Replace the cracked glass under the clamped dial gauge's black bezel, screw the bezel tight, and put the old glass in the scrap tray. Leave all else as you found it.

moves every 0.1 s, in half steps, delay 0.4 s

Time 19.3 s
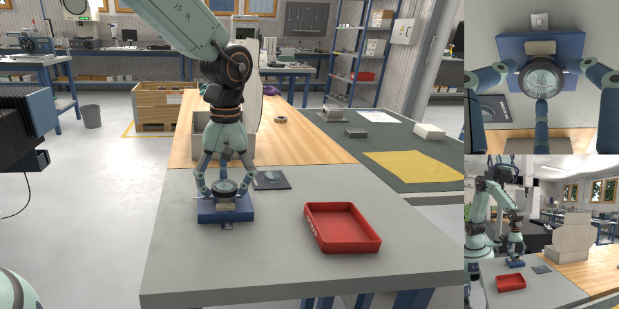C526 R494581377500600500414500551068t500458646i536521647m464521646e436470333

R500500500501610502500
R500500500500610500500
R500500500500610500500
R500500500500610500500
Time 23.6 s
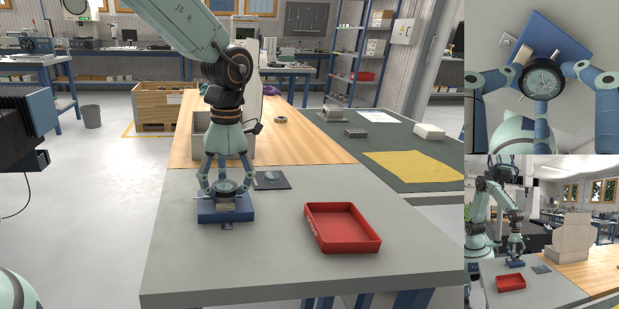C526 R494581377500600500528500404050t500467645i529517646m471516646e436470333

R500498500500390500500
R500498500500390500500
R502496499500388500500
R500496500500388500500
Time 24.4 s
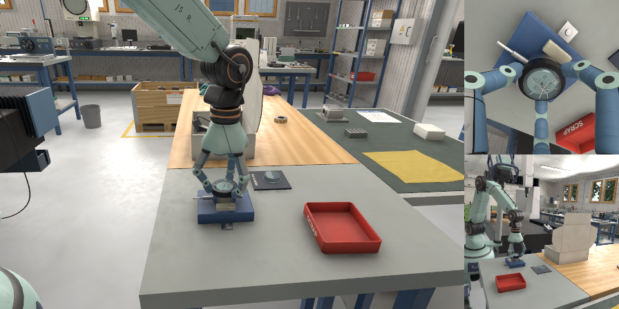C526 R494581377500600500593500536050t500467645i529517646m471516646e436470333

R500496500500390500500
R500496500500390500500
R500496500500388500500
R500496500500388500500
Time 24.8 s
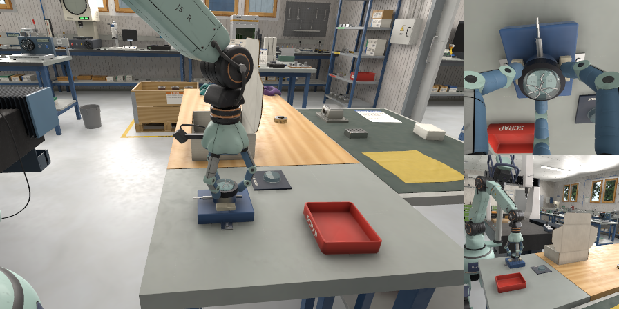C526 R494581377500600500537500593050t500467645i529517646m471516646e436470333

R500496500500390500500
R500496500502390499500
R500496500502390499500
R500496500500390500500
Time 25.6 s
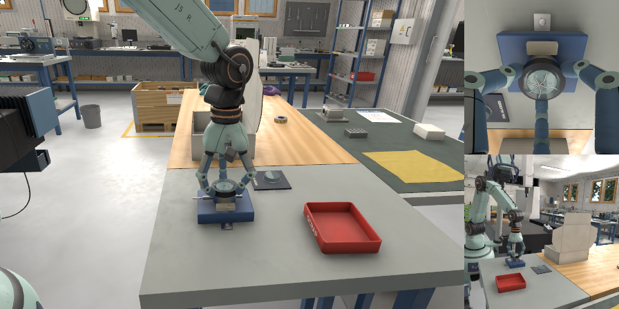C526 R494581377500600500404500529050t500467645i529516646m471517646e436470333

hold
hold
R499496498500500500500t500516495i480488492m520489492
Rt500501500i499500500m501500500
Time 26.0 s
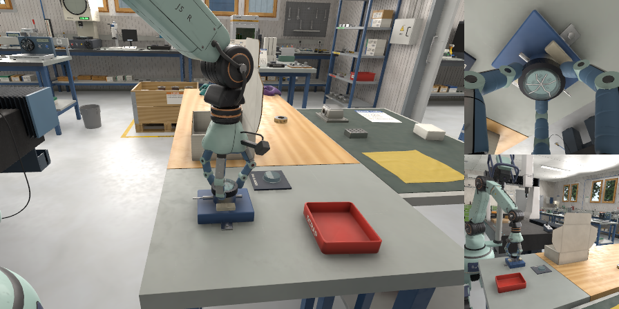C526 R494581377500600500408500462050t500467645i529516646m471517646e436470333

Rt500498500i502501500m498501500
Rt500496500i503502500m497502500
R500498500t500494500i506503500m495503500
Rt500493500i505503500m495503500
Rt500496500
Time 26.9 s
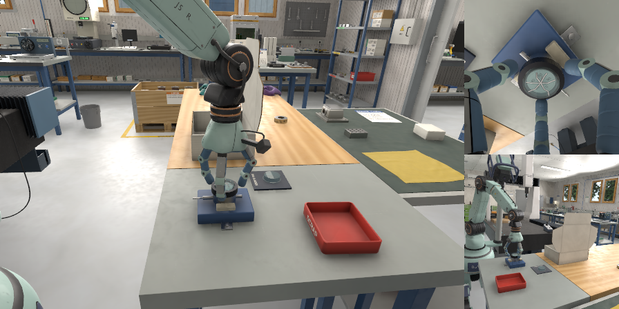C526 R494581377500600500408500460066t500459646i535520646m465520646e436470333

R500502500500590500500
R500500500500592500500
R500500500500592500500
R498502501500592500500
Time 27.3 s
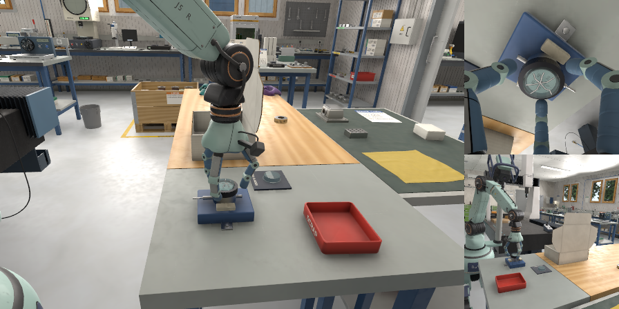C526 R494581377500600500401500487068t500458646i536521646m464521646e436470333

R498502501500592500500
R500500500500592500500
R500500500500592500500
R500500500500572500500
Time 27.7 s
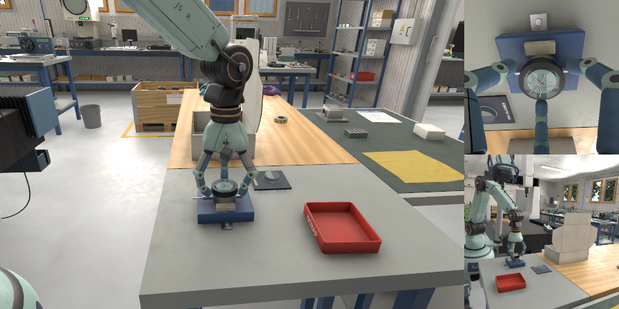C526 R494581377500600500415500553068t500458646i536521646m464521646e436470333

R500502500500534500500
hold
hold
hold
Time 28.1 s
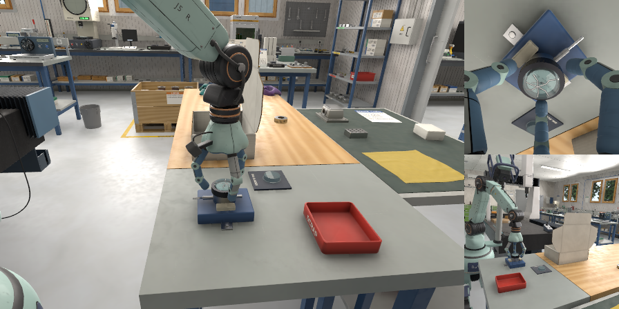C526 R494581377501600500467500594068t500458646i536521646m464521646e436470333

Rt500504500i496498500m504498500
hold
Rt500504500i496498500
Rt500504500i496498500m504498500
Rt500504500i496498500
Rt500504500i496498500m504498500
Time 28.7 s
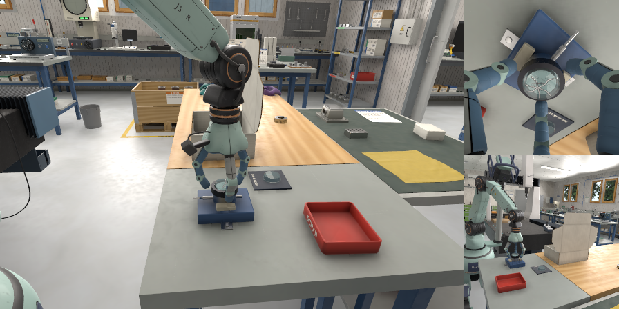C526 R494581377500600500475500597066t500459646i536520646m464521646e436470333

Rt500499500i499500500
Rt500505499i493496498m507496498
Rt500518495i478487491m521487492
Rt500529488i466480481m533480482
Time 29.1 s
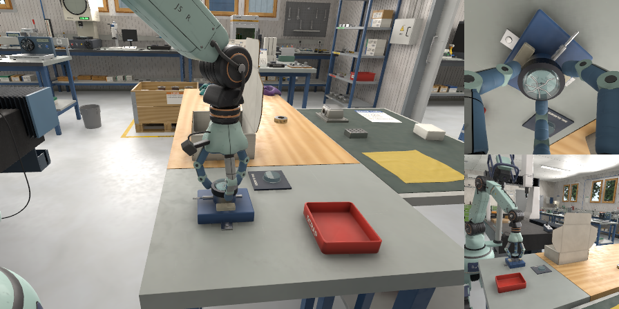C526 R494581377500600500475500597056t500464646i531518646m469518646e436470333

R500498500500480500500t500531486i463479478m536479479
R500498500501444502500i464479478
R500496500501418502500t500529487i465478478
R500496500500408500500
R500496500500408500500i466477478
R500496500500408500500
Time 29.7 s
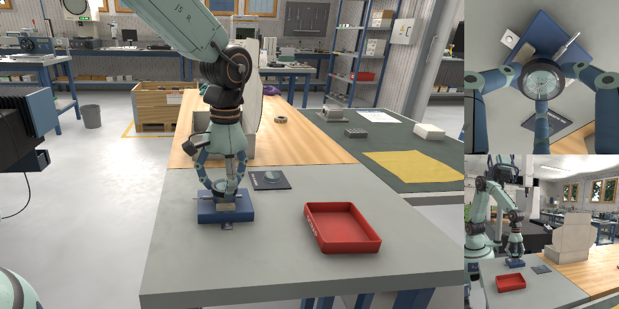C526 R494581377500600500469500595050t500467646i528517646m471516646e436470333

R500494500500408500500
R500494500500408500500
R500494500500408500500
R500494500500408500500
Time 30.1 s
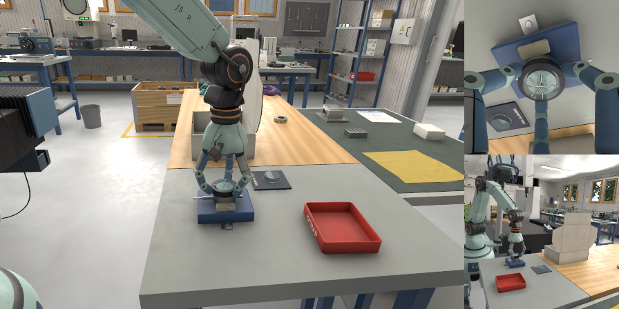C526 R494581377500600500418500557050t500467646i528518646m471516646e436470333

R500500500500428500500
R500500500500464500500
hold
hold
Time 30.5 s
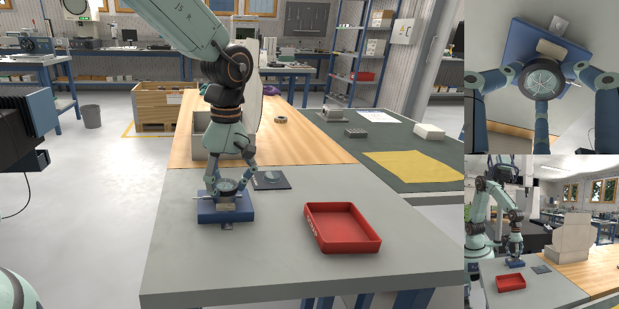C526 R494581377500600500400500492050t500467646i528517646m471517646e436470333

hold
R500488500
R497474497502502499500
R492458478506514492500i466476478m536481479
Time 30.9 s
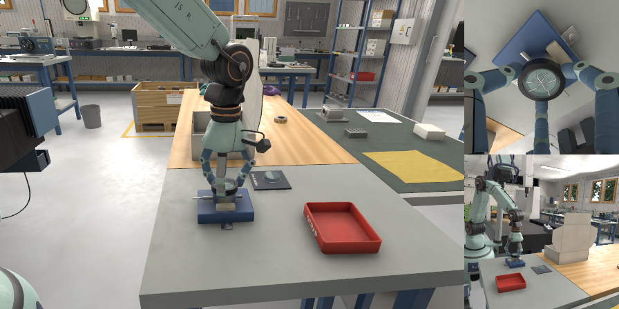C526 R494580377500600500408500460050t500467646i528517646m471517646e436470333

R486450456513530484500
R479462439522558476500
R475484431529586472500
R477498433530602482500
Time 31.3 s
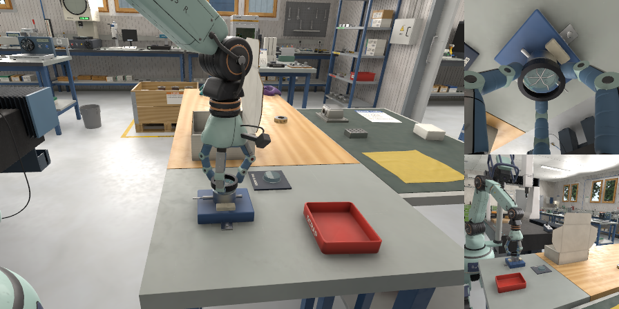C526 R494577376501600501408501462050t500467646i528517646m471517646e434469332

R480506440529606496500m534479479
R484516445528608508500
R484522448525608513500
R485532452517606523500
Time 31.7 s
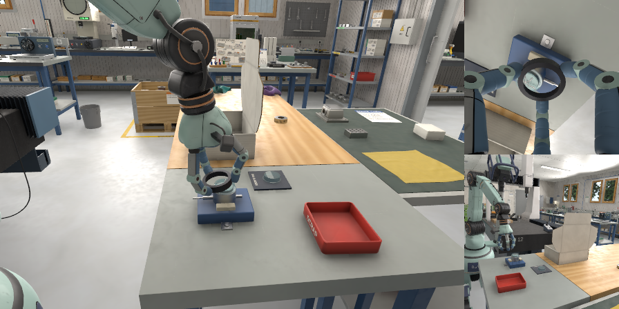C526 R490570363522597512403521513050t500467646i529516646m472517646e417462319

R489544457510602533500
R495560467500592540500
R499572477491574542500
R500568487492544528500
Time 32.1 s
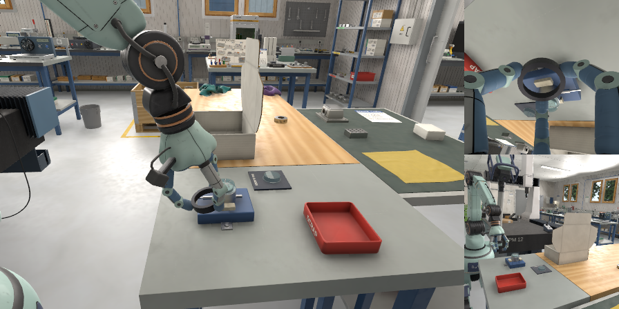C526 R486574351526596511443506582050t500466646i529516646m472517645e408460314

R499550496496516511500
R497530500
R498518501
hold
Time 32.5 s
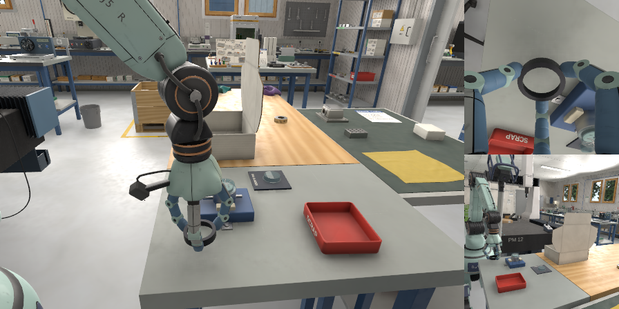C526 R484588345502600500501500600050t500466646i529516646m472517645e423463321

hold
R502502499t500523491i472482486m527484487
Rt500508498i490493497m510494497
Rt500499500i501500500m499500500
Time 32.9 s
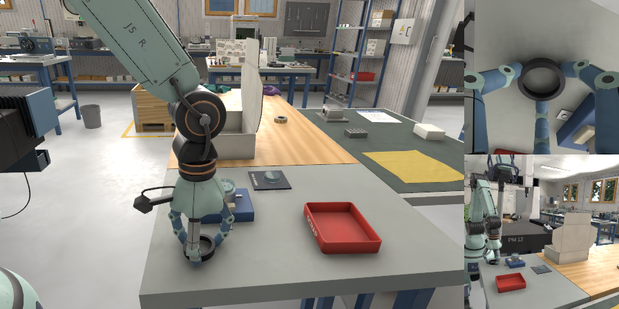C526 R484594344500600500504500600050t500466646i529516646m472517645e430466323

R500502500t500497500i502501500m497501500
Rt500496500i504502500m496502500
Rt500494500i507504501m494504501
Rt500494500i508505501m493505501
Ri508506501m492505501
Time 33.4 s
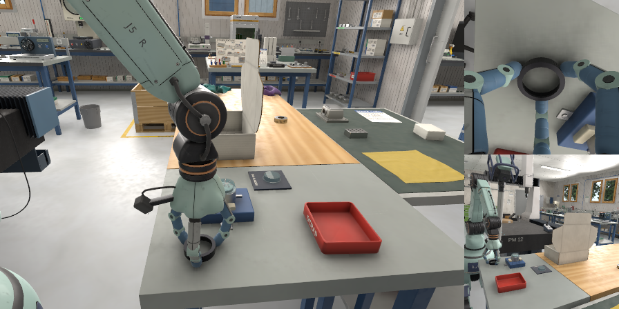C526 R484594344500600500504500600053t500464646i530516646m471517646e430466323

Rt500500501i507505501m493504501
R500502500500500500500i506504501m494503501
Rm495503501
Ri504503501m496502501
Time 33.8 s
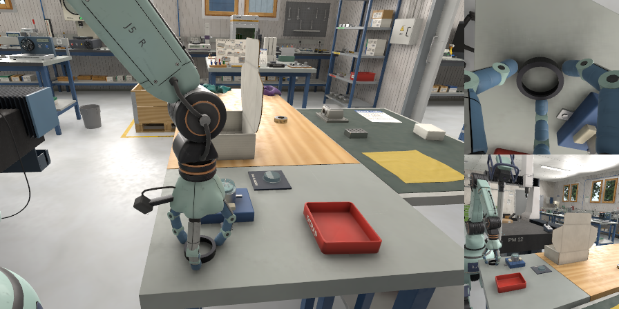C526 R484594344500600500504500600063t500458646i533518646m467519646e430466323

Ri503502501
R500500503i502502501
R500480503502500499500m498501501
R500454503502502493500i500501501
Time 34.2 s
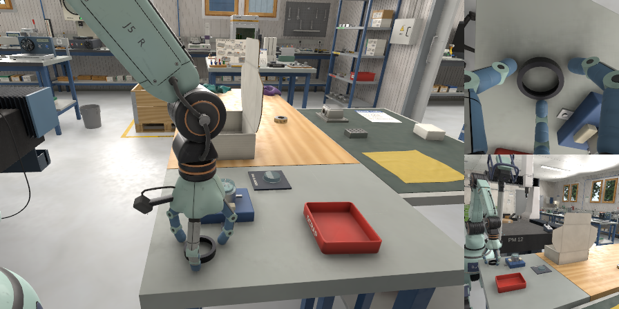C526 R484593344500600500504500600071t500458647i538522646m462522646e430466323

R501430510507508478500i497498500m503498500
R503420521517516464500i497497499
R509424545521526466500m503498499
R517434569521534479500i498499499
R529456589513536502500
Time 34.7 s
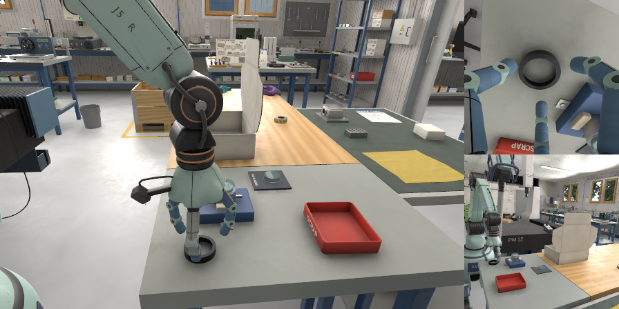C526 R484587345504600501506498600074t500458647i540524648m460523647e426464322

R534480598504536523500
R534504595492530536500
R528520584483520538500
R517534554488510526500
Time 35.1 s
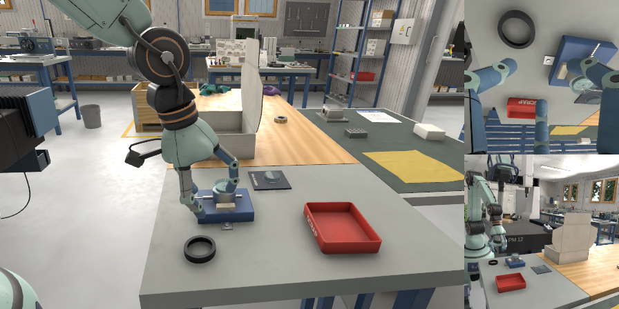C526 R488571357525596511525482595068t500458647i537521646m463521646e410460315

R508542525496504511500
R501534504
R499522498
R500510500
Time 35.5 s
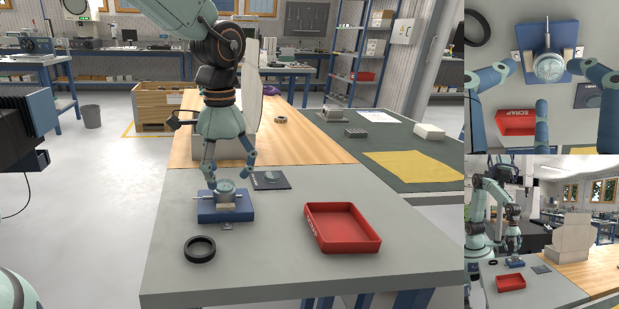C526 R494573375502600500545499589068t500458647i536521646m463521646e429466328

R500504500
hold
hold
Rt500506499i496497500m504498500
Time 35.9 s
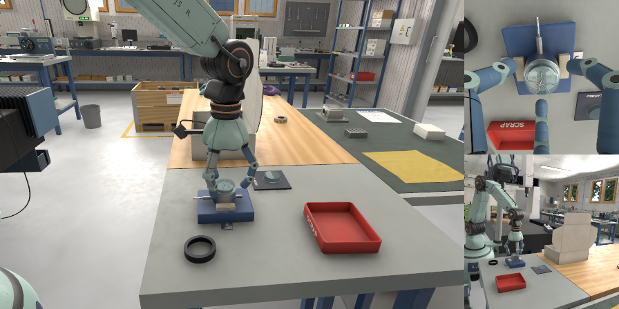C526 R494579377500600500546500589068t500458647i536521646m463521646e435470333

hold
Rt500505500m504498500
Rt500504500i496498500m504498500
Rt500504500i496498500m504498500
Rt500505500i496498500m504498500
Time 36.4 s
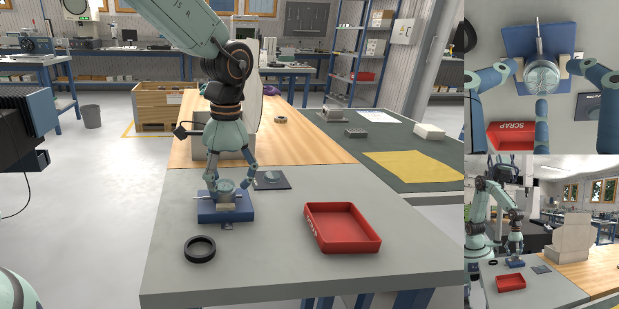C526 R494580377500600500546500589064t500461647i535520646m465520646e436470333

Rt500505500i496498500m504498500
Rt500504500i496498500m504498500
Rt500505500i496498500m504498500
Rt500504500i496498500m504498500
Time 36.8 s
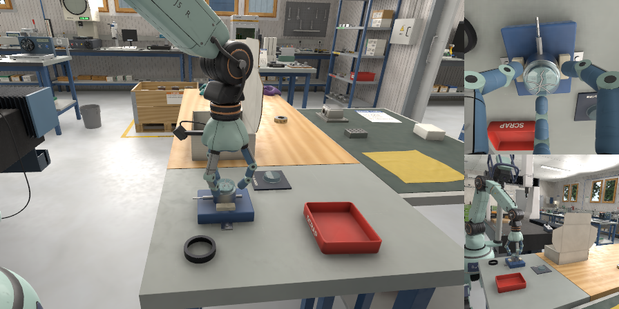C526 R494580377500600500546500589052t500467646i530517646m470518646e436470333

Rt500504500i496498500m504498500
Rt500502499i498498499m502498499
Rt500507498i492495497m508495497
Rt500512496i486491494m514491494
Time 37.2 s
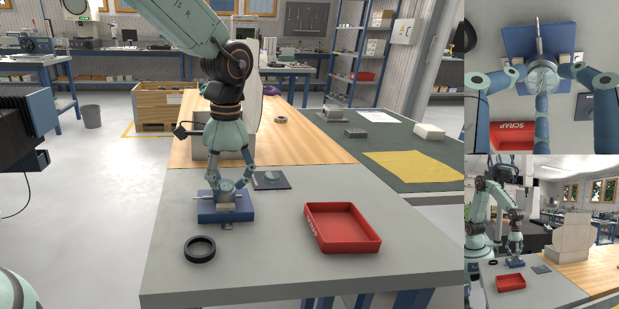C526 R494579377500600500546500589042t500473647i525515647m474515647e435470333

Rt500513495i484491493m516491493
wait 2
R500490500
R502476499
R510458487505504490500
R521450472511510482500
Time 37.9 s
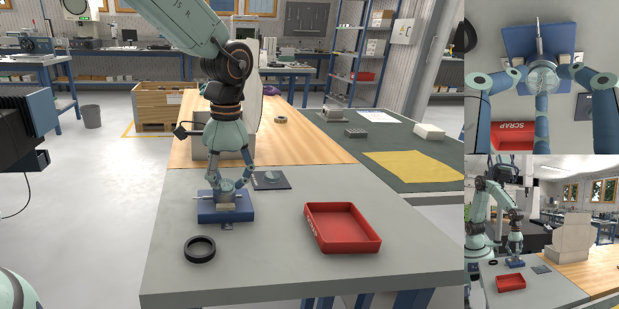C526 R494580377500600500546500589039t500474646i524514646m475514646e435470333

R532454451519522470500
R547470436524534464500
R558494424519548473500
R564518421513558491500
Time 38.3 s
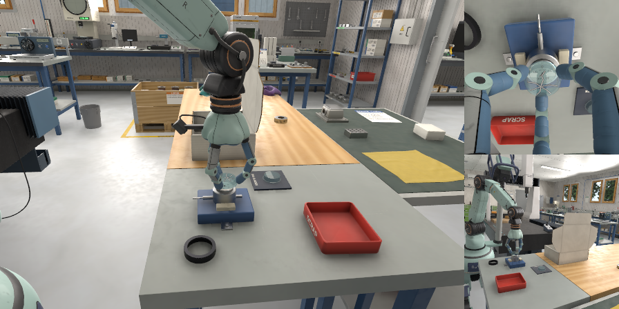C526 R495575376503600502547497588039t500474646i524514646m475514646e433468330

R562546431503558513500
R551568446495550531500
R535582467490538540500
R520584483490524538500
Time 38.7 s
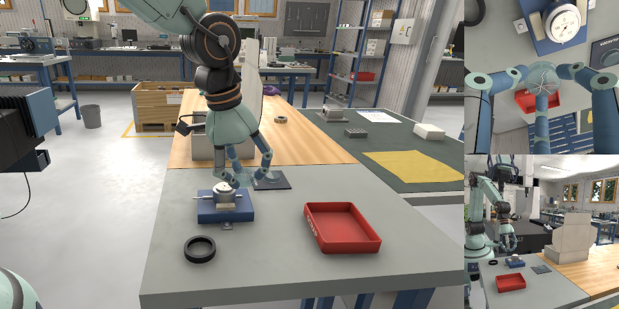C526 R505568363526596512564474572039t500474646i524514646m475514646e423463322

R509570492493512522500
R503548497497504508500
R499528498
R497516500
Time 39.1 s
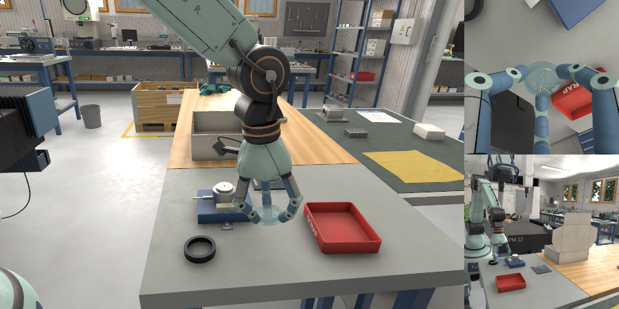C526 R516584350507600503591493542039t500474646i524514646m475514646e445474327

R500508500
R500502500
hold
hold
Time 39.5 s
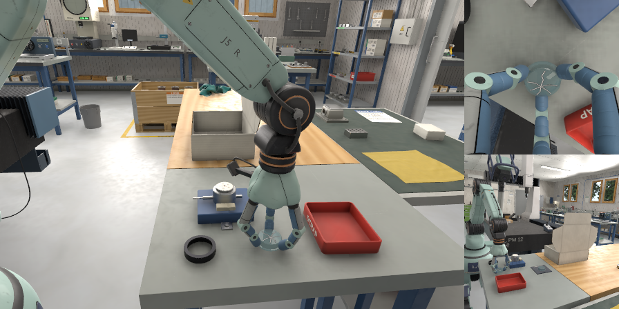C526 R516593350500600500592500539039t500474646i524514646m475514646e450477329

Rt500506498i492496497m508496497
Rt500500501i499500500m501500500
Rt500498500i502501500m498501500
Rt500496500i503502500m497502500
Rt500489500i508504500m492504500
Rt500488500i508504500m491505500
Rt500488499m491505500
Rt500494499m493503500
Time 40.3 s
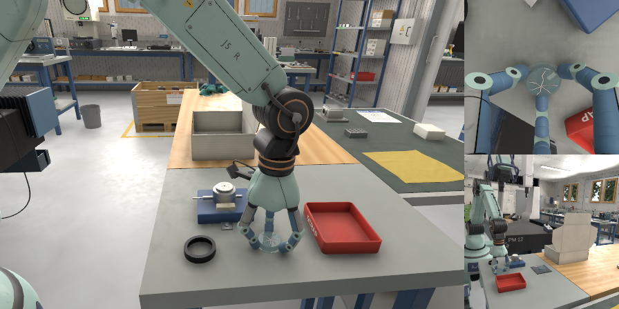C526 R516593350500600500592500539042t500473647i525515646m474516646e451478329

Rt500501500
hold
hold
Ri501500501m500500501
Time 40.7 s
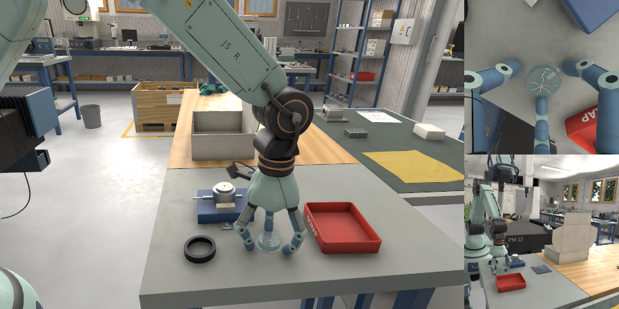C526 R516594350500600500592500539061t500461646i533519646m466520646e451478329

R501488502m501500501
R501468502
R500450516502492490500i499499500m504498500
R501444541508480472500m504498500
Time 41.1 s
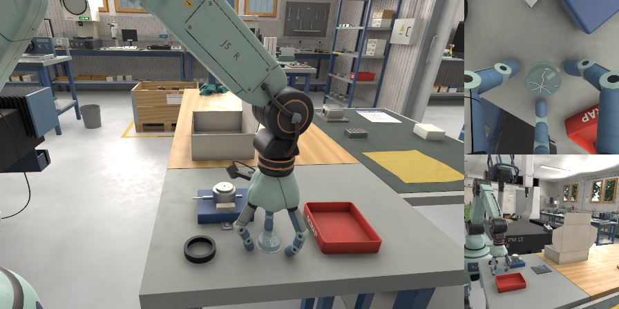C526 R516594350500600500592500539064t500462646i534519646m462521646e451478329

R502450561510466460500
R502468567511456454500i499500500
R507480576506440455500
R509486587495422460500
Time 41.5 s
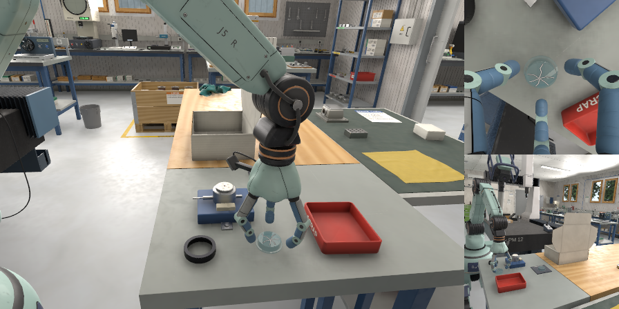C526 R517588351503600501591497541064t500462646i534520647m464521647e447475328

R510492597484412469500
R512498603475406480500
R514500599469412495500
R514502593464422513500
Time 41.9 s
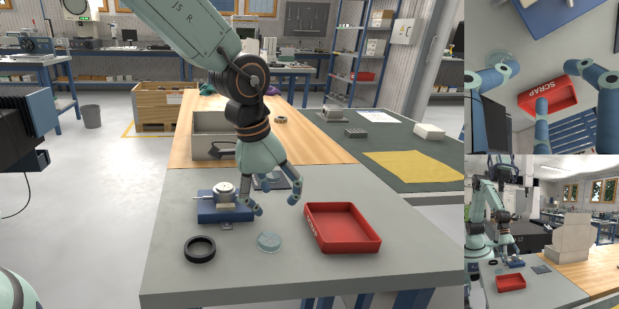C526 R518579366532594513567468567061t500462646i533519647m467519647e435469327

R515504588463434527500
R516508583465448536500
R513510576472462532500
R511510567483476523500
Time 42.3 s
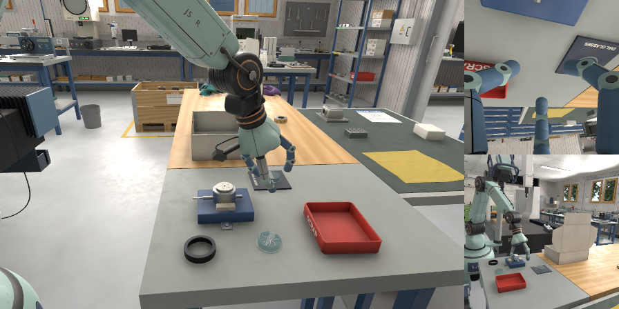C526 R521578387534592520505477597061t500462646i533519647m467519647e440472334

R505506546492490512500
R501502520497496505500
R501500504
hold
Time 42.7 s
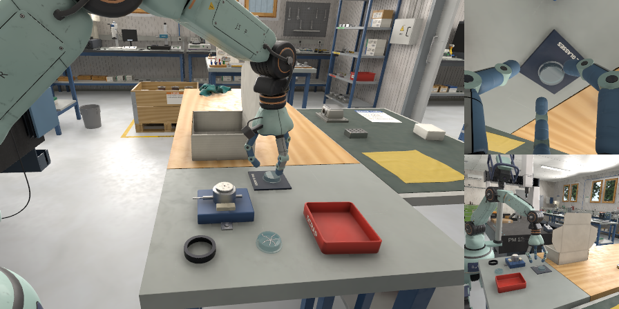C526 R524580405506600504467499594061t500462646i533519647m467519647e455490351

hold
R506522500t500497501i502501500m498501500
R508544503
R508548503t500498500
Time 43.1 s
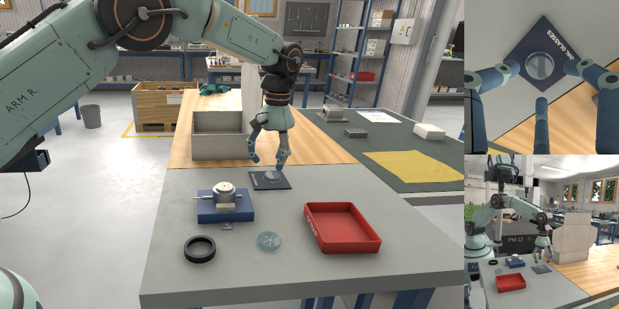C526 R524581411500600499462500593061t500462646i533519647m467519647e459498357

R504536502
R500526500
R500516500
R500508500
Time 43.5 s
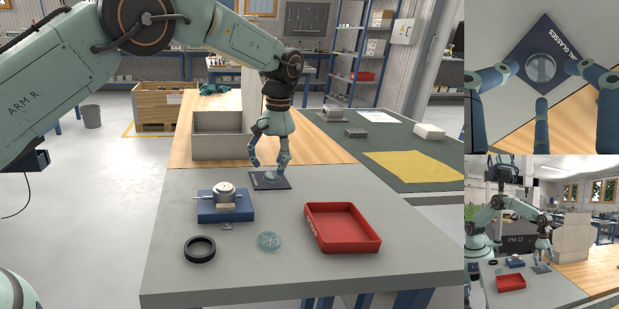C526 R525585411500600500462500593064t500460647i534520647m466520647e460500358

hold
hold
hold
Rt500505500i495497500m505497500
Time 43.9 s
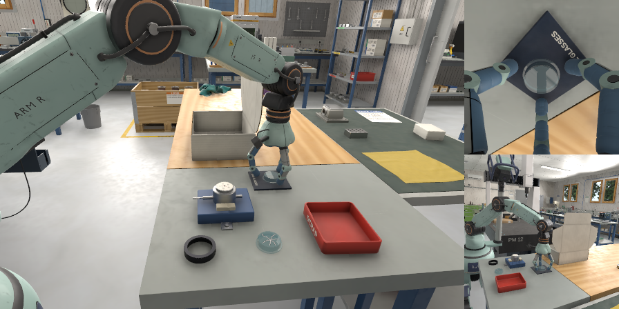C526 R525592412500600500462500593065t500459647i535520647m465520647e462503359

hold
Rt500505500i495497500m505497500
Rt500505500i495497500m505497500
Rt500505500i495497500m505497500
Rt500505500i495497500m505497500
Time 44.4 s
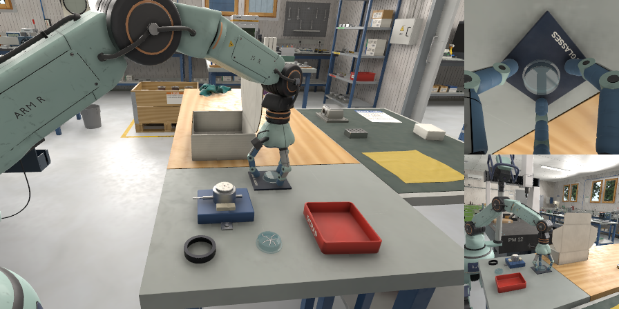C526 R525592412500600500462500593063t500460647i534520647m466520647e462503359

Rt500505500i495497500m505497500
Rt500505500i495497500m505497500
Rt500501500i498499499m502499499
Rt500505498i492496497m508495497
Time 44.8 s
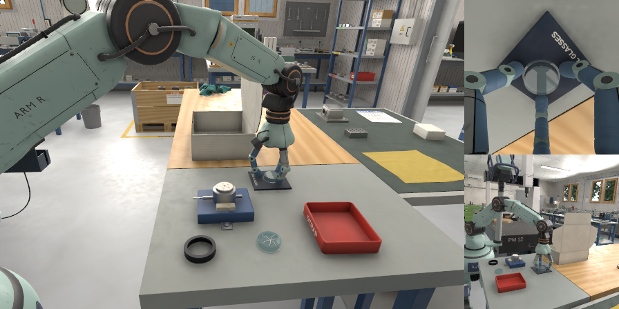C526 R525592412500600500462500593048t500467647i528516647m472516647e462503359

Rt500510496i486492494m514492494
Rt500514495i483490492m517490492
hold
hold
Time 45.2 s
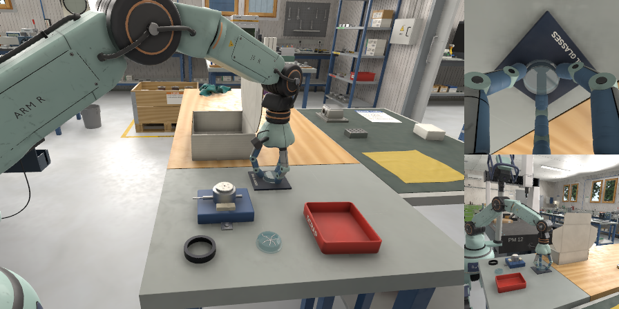C526 R525592412500600500462500593042t500471647i525514647m475514647e462503359

R500486500
R499468498503502497500
R493444492511508485500
R486432483520516475500
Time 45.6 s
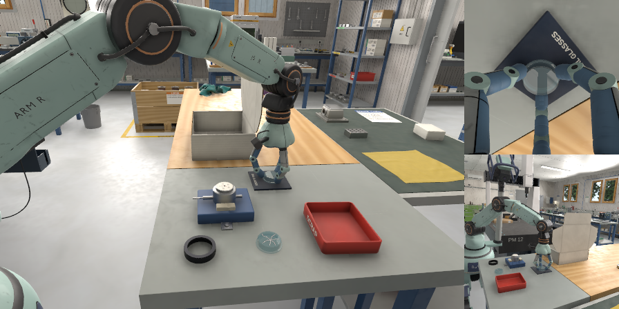C526 R525592412500600500462500593039t500471646i523513646m476514646e462503359

R472432471531524468500
R461444457537534466500
R444456438534548478500
R431466422529560496500
